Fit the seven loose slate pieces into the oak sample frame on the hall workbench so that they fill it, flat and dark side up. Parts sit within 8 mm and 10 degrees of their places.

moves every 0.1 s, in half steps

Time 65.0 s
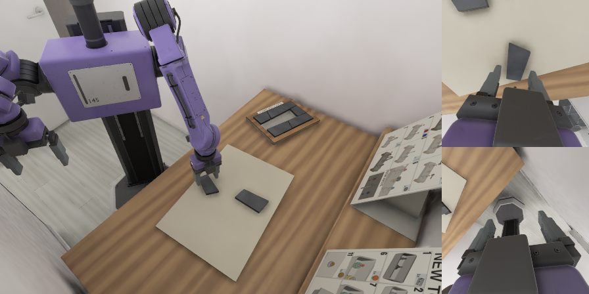C547 R390624348500600500405500469094e321554394 L488686385500600501412501453060e457561419

hold
hold
L500514500498498501500
L498526501
L498532501
L498526501
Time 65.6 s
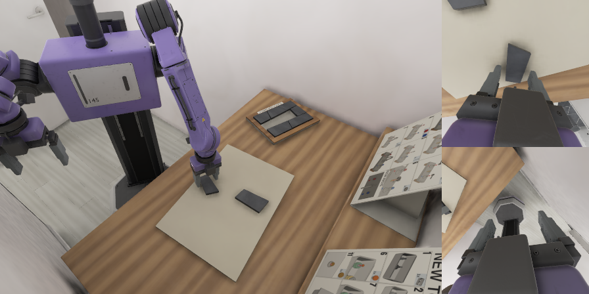C547 R390624348500600500405500469094e321554394 L488688385500600500412500453060e459562418

hold
hold
hold
L500500500500500500460
L500500500500500500460
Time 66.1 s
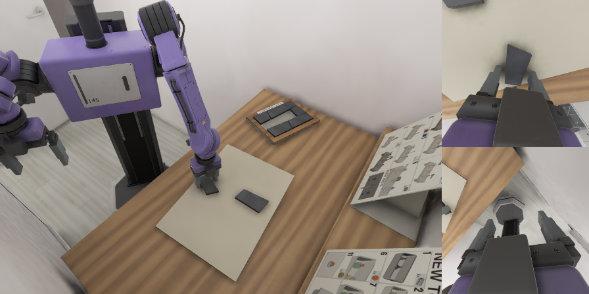C547 R390624348500600500405500469094e321554394 L488690385500600500412500453058e459563417

L500500500500500500460
L500500500500500500490
L500500500500500500490
L500500500500500500490
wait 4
L501480502
L505460506499496498500
L524442527499484498500
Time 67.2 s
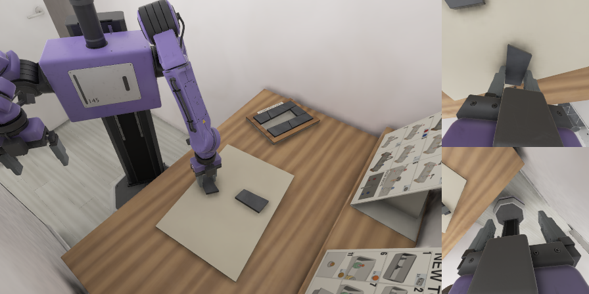C547 R390624348500600500405500469094e321554394 L488688385500600500412500452041e459562418

L544436557499468498500
L568444584500452500500e507462547
L582460603500440500500
L592476614501434502500
L593486618500430500500
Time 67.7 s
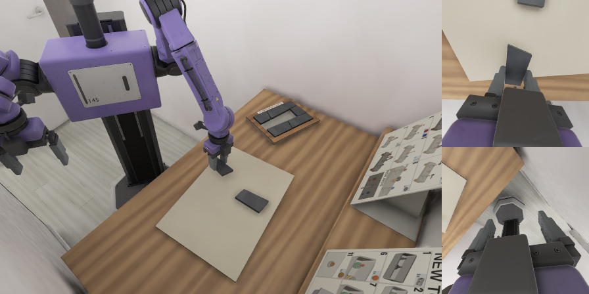C547 R390624348500600500405500469094e321554394 L498679397500600499427499432041e461555427

L594492620502430499500
L595496621502430499500
L595500621502430499500
L597500620502430499500
L598502621502430499500e566512514
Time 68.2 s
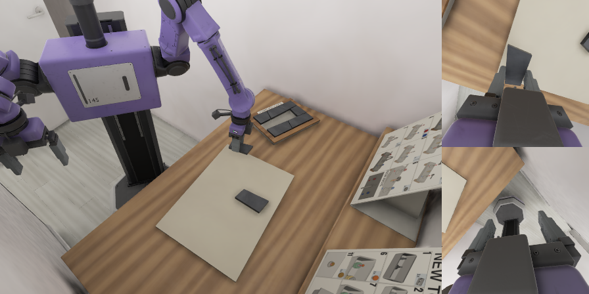C547 R390624348500600500405500469094e321554394 L518678422500600499469499405041e473553433

L598500621503430500500
L597500623503430500500
L597500623502430499500
L597504623502430499500
L598506621502430499500
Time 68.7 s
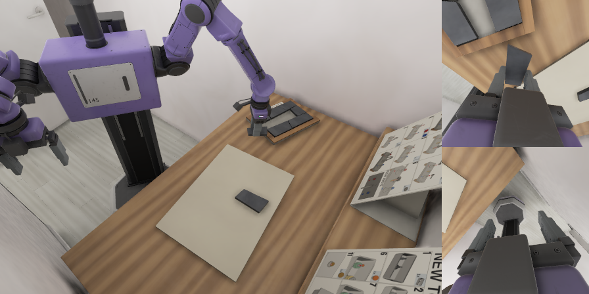C547 R390624348500600500405500469094e321554394 L537678444500600499515499401041e486557437

L595512618502432499500
L590518612502436499500
L572524591502448499500
L552528566503464497500
L531522539502478499500
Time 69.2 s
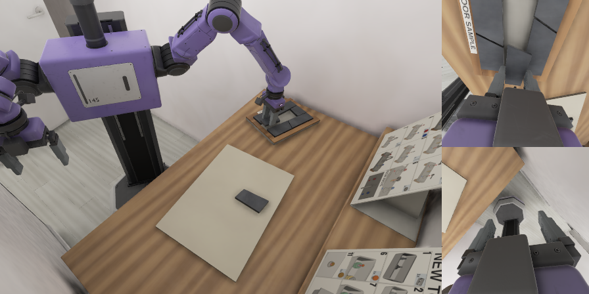C547 R390624348500600500405500469094e321554394 L553682463500600499552500414041e501564442

L516514518502490499500
hold
L501500502
hold
hold
L498504501
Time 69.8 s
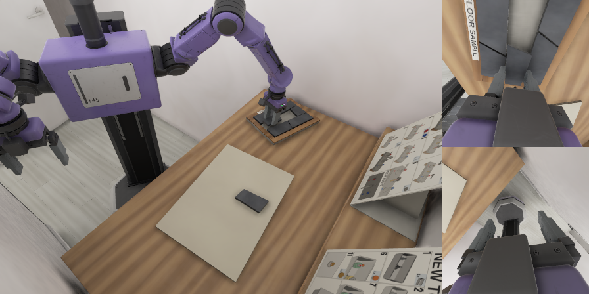C547 R390624348500600500405500469094e321554394 L555684466500600500555500417041e504566443

L497510500500502500500
L497518500
L497522500
L497520500
L496514498
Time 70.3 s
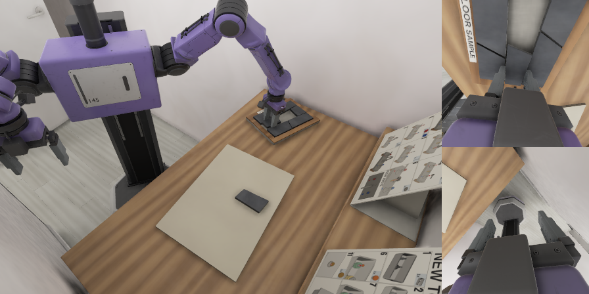C547 R390624348500600500405500469094e321554394 L555687465500600500555500416041e505567444

L496508498
L495506497500500500510
hold
hold
hold
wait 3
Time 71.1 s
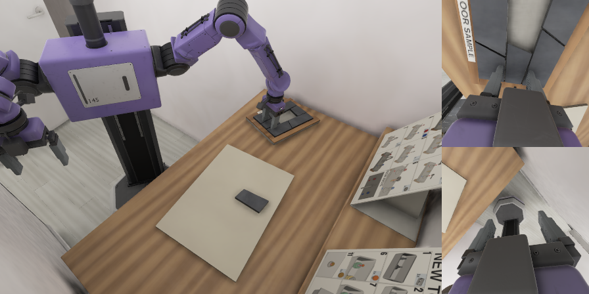C547 R390624348500600500405500469094e321554394 L554688465500600500555500416051e506568444

L499482496e487494488
L497466487500504500500
L490448458500514500500
L480444425500526500500
L470452393500536500500
